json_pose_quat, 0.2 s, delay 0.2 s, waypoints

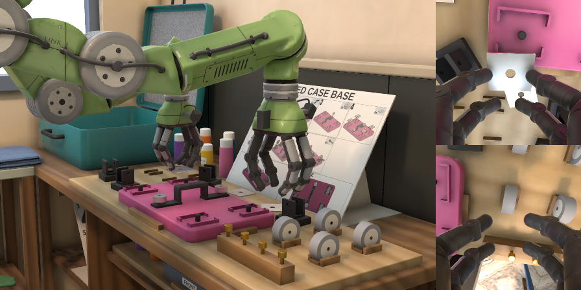R 487 -234 134, 0 0 -100, 21 -98 0, 34, tips 18 -25 147, 18 25 147, -18 24 146, -18 -24 146. L 532 215 85, 0 1 -100, -100 -6 -1, 36, tips 19 26 147, 18 -26 147, -18 -16 144, -18 16 145. Base. Camera -167 -1060 404, 53 83 -19, 84 -54 0
{"right": {"position": [0.487, -0.234, 0.134], "rotation": [0.001, -0.995, -0.103, 0.001], "gripper": 0.034, "thumb": [0.018, -0.025, 0.147], "index": [0.018, 0.025, 0.147], "middle": [-0.018, 0.024, 0.146], "ring": [-0.018, -0.024, 0.146]}, "left": {"position": [0.532, 0.215, 0.085], "rotation": [0.004, -0.728, 0.686, 0.000], "gripper": 0.036, "thumb": [0.019, 0.026, 0.147], "index": [0.018, -0.026, 0.147], "middle": [-0.018, -0.016, 0.144], "ring": [-0.018, 0.016, 0.145]}, "base": [0.000, 0.000, 0.000]}

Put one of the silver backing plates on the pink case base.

{"right": {"position": [0.488, -0.233, 0.134], "rotation": [0.001, -0.994, -0.109, 0.000], "middle": [-0.018, 0.025, 0.146], "ring": [-0.018, -0.025, 0.146]}, "left": {"position": [0.522, 0.171, 0.081], "rotation": [-0.001, -0.701, 0.713, 0.000], "gripper": 0.021, "thumb": [0.019, 0.021, 0.145], "index": [0.018, -0.016, 0.144], "middle": [-0.018, -0.016, 0.145]}}
